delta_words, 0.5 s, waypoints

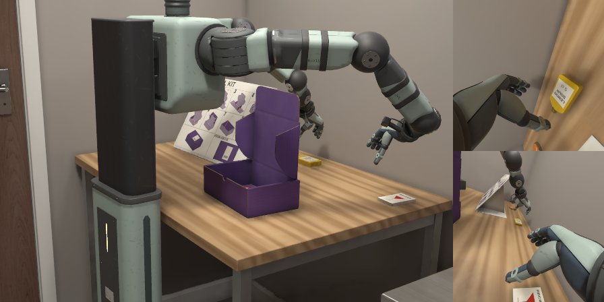R 408 407 1570, -46 85 25, 4 -26 97, 78, tips 12 -6 104, 17 85 105, 3 84 105, -11 85 102. L 280 452 1955, -24 87 43, -86 2 -50, 74, tips 13 4 104, 18 -83 106, 3 -82 105, -11 -83 102. Base. Camera 1307, 0 25 97, 100 -1 0

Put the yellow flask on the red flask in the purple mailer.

R right 42 down 11 near 4 tipnear 5 ccw 18 tipright 28 close 1t500501500i500499500m500500500r500500500 L right 0 close 1m500500500r500500500 B500500500
